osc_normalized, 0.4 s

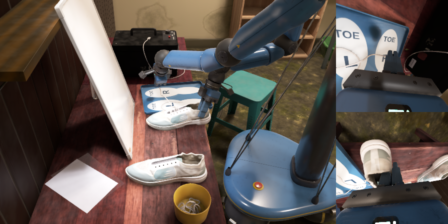R 383 72 58, 24 38 -89, -58 79 18, 9. L 631 -86 71, 27 -44 -86, 42 -75 51, 2. Base. Camera 239 1090 825, 22 -77 -60, -96 -28 1

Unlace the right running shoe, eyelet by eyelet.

[0.000, 0.000, 0.000, 0.000, 0.000, 0.000, 1.00, -0.177, 0.068, 0.324, -0.019, 0.144, -0.017, 0.85, 0.000, 0.000, 0.000]
